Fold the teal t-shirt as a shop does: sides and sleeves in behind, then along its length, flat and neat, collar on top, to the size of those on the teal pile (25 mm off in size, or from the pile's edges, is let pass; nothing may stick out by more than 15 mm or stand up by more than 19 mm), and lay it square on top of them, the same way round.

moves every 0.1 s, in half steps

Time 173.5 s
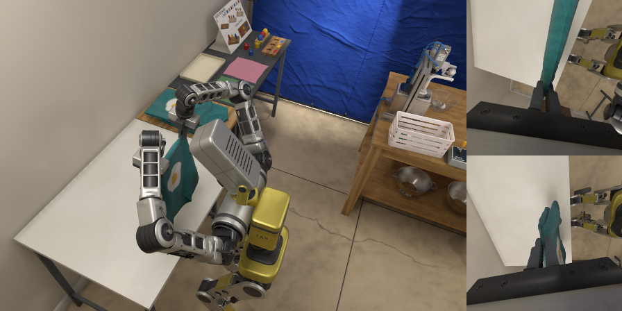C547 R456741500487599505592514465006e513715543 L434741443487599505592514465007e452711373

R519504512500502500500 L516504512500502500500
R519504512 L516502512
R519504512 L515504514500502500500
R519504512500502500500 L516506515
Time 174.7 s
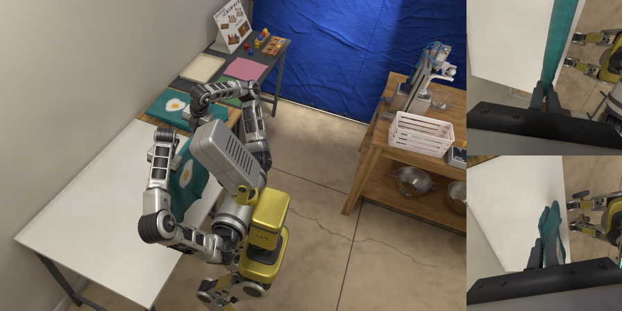C547 R468746509487599505591514462006e523721552 L444746452487599506591514461007e453710379

R513512515 L510514515
R512514514500502500500 L508514515500502500500
R510514515500504500500 L506514517e503496511
R509516517 L505516518500502500500
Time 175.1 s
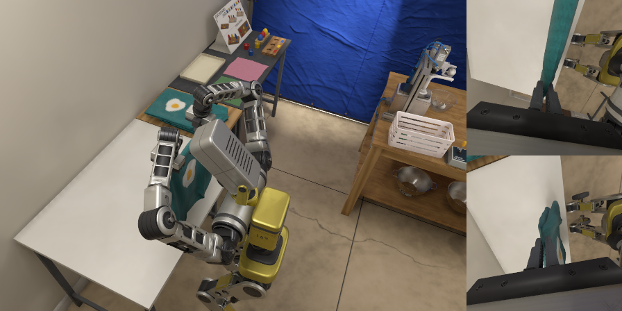C547 R471749512487599506591514460006e525723555 L446749456487599506591514460007e453709382

R509518517 L506518517
R508520515e517512511 L505520515500502500500
R506520514500502500500 L503520514
R505522510 L502522513500502500500
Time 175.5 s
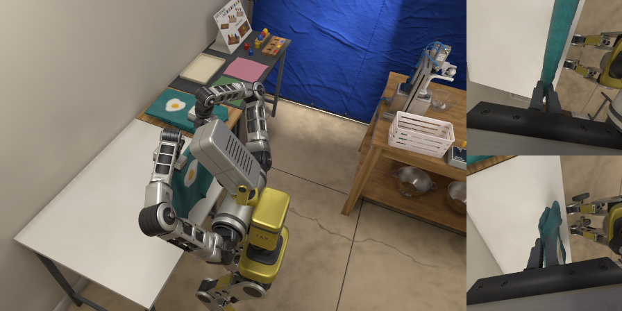C547 R472753515487599506590514459006e528726557 L447753459487599505590514459007e452709385

R500526506 L497526509
R496530504 L496530504
R490536505 L492536503
R486540506 L486540506
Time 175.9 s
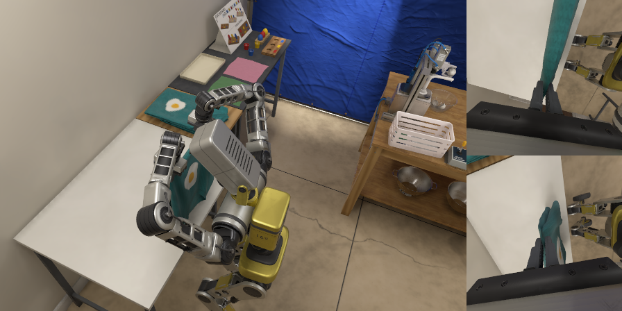C547 R472760516487599506590514459006e528729559 L446760461487599505590514458007e450711386

R483542509 L482542508e487508505
R480542509 L480542509e488508507
R480542509 L480542509e486510509
R479542511 L479542511
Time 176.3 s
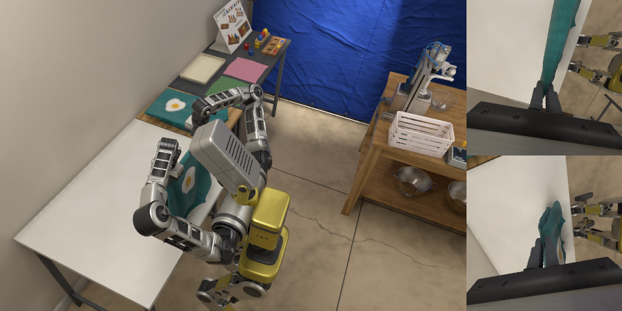C547 R468769518488599506590514459006e527732561 L442769463487599505590514458007e447713387

R475540512 L475540512
R472540512 L472540512501500501500
R471540514 L469540512
R468540514500500503500e489510503 L468540514501500501500
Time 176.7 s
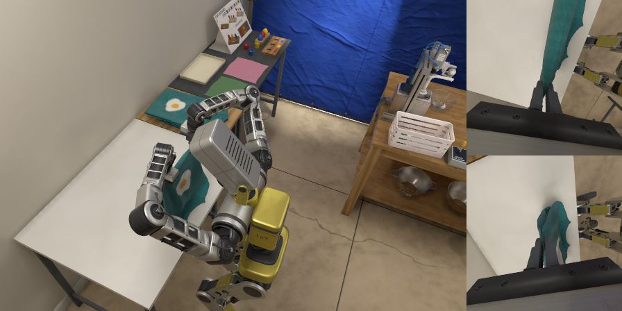C547 R462778521488599506590514459006e524736562 L436778465487599506590514459007e443716390

R467540515e487508502 L465538517
R465538517500500503500e484510502 L465538517501500501500
R462538520 L464540518502500504500
R461538518502500504500 L461540518
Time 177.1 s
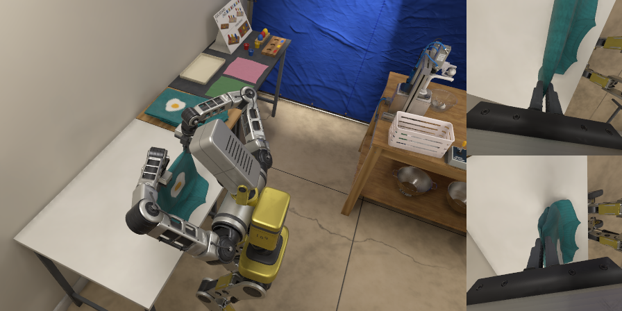C547 R454786524486599506590515459006e520738563 L429786469486599506590516459007e439720394

R461538518 L461538518
R461538518 L460538517501500501500
R461540518503502503500 L461538518503502503500
R461538518502502504500 L461538518502502504500e489518523
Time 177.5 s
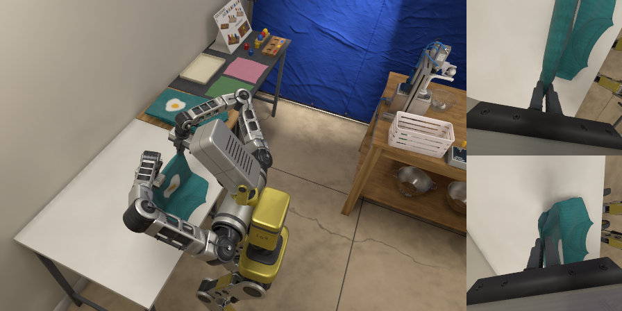C547 R446795528484598508589517459006e515741563 L420795473484599507589517459007e435725398

R461536518502500504500 L461538518502500504500
R462538517 L462536517
R464538515502500504500 L464536515503500503500
R465536517 L465536517502500504500
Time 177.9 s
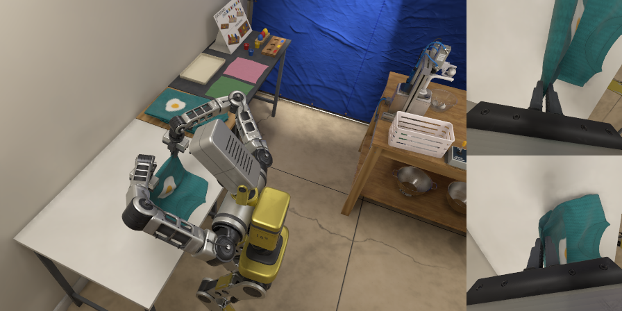C547 R438803532482598508589520459006e510744563 L412803476482598508589519459007e433730403

R467534515e480508495 L465536517
R467536515500500503500e479506494 L467536515500500503500
R468536514502500504500 L468536514503500503500
R469534515 L471534514503500503500
